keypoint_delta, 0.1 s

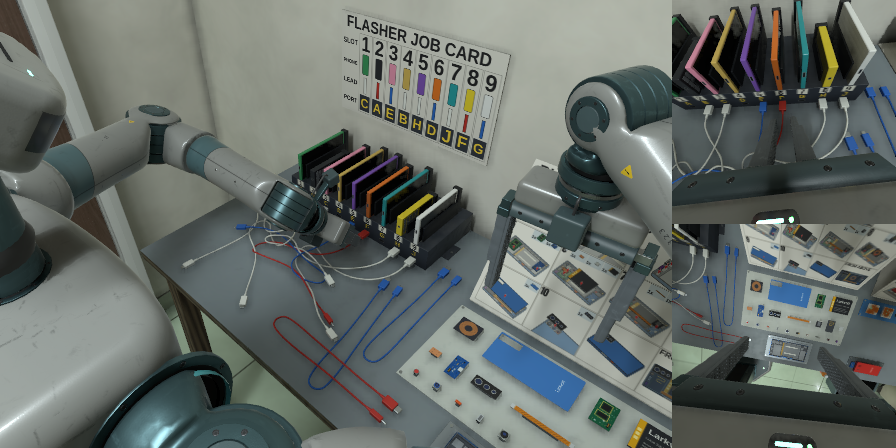R 254 468 410, 0 100 0, 77 0 -64, 128. L 17 709 808, 41 74 53, 79 0 -61, 24. Base. Camera 756, -1 64 77, 100 1 0

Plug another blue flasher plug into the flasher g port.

R500500500500500499500500499 L538503439496500506494500503 B500500500
